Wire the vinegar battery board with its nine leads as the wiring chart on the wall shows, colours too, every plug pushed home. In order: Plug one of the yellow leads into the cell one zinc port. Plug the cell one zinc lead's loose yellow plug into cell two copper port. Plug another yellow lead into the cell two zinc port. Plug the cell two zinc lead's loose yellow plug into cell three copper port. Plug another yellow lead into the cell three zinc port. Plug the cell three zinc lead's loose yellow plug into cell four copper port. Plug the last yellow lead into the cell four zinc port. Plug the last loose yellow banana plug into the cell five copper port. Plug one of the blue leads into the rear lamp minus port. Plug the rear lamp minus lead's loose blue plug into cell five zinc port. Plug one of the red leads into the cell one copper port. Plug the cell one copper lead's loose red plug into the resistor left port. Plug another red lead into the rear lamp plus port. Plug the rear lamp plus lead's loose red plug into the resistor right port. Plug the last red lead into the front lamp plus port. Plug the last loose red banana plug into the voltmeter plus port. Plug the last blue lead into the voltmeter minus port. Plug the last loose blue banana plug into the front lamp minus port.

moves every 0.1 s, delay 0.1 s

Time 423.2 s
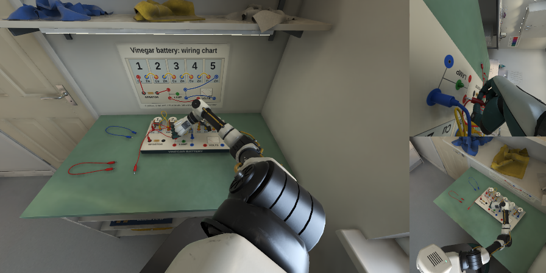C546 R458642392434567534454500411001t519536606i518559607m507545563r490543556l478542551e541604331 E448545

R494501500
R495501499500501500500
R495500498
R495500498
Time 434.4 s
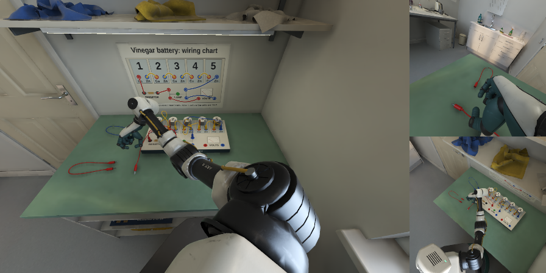C546 R413634353502593462403494478013t518528606i518567608m506543574r490540566l478539559e486604319 E448545

R492537494492507494500
R498522498498503498500
R500509499
hold
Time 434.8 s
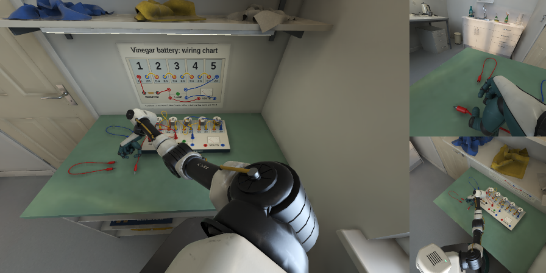C546 R410647351506587452401500487013t518528606i518567608m506543574r490540566l478539559e481601318 E448545

hold
hold
R501500496500500500500
R503501492
R507503485500499500500
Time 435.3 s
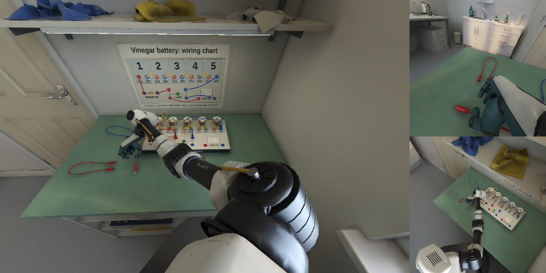C546 R410648351506588452401500487013t518528606i518567608m506543574r490540566l478539559e481602317 E448545

R509506481500498500500
R508512481
R506516485
R504517491
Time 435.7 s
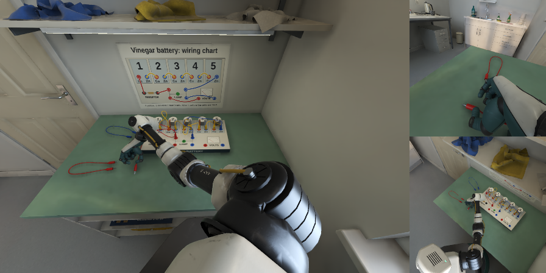C546 R413651344507588452401500485013t518528606i518567608m506543574r490540566l478539559e485609313 E448545

R501515497
R500511499
R500507499
R501504498
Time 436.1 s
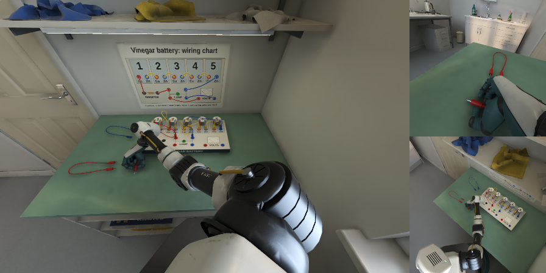C546 R413658342507587452401500485013t518528606i518567608m506543574r490540566l478539559e486611311 E448545

R501503498
hold
Ri499500500
R500500499t499499501
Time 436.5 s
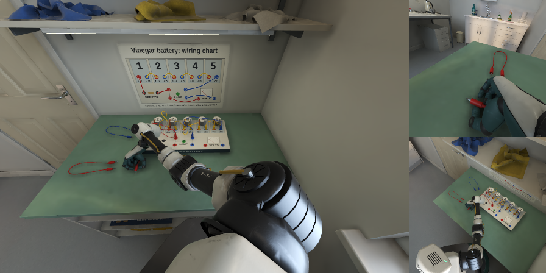C546 R414660342507588452401500485013t518528606i518567608m506543574r490540566l478539559e485611312 E448545

hold
hold
hold
R502500498t499505501i500496501
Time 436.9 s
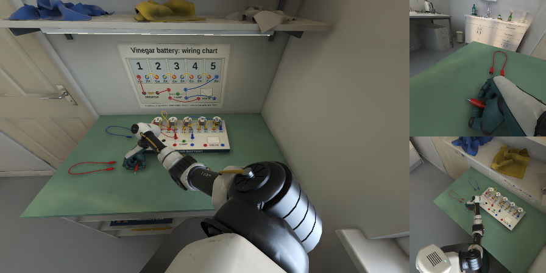C546 R413660343507588452401500485013t518527606i517566607m506543574r490540566l478539559e485611312 E448545

R504500498t499505500
Ri501495500
Ri501495500
Rt500497500i501495500
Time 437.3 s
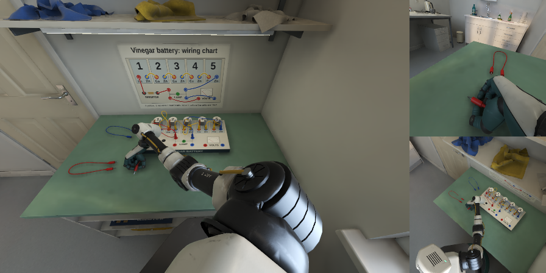C546 R414660343507588452401499485007t518531606i518563608m506543574r490540566l478539559e486612311 E448545

R501500498i500495500
Ri500495500
Ri500495500
Ri501495500
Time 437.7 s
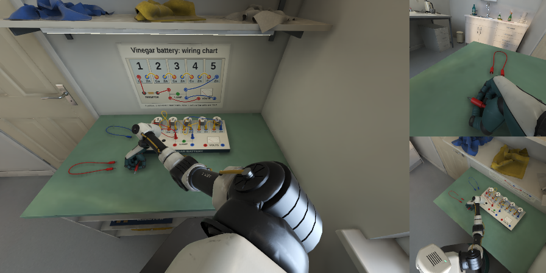C546 R414660342507588452401499485006t518529606i518557608m506543574r490540566l478539559e486612311 E448545

Rt499502500i500499499
Rt500506498i501496497m500500498r500501498l501500498
Rt500510496i501493495m500500497r500500497
Ri502492495m500500497r500500497l501501497
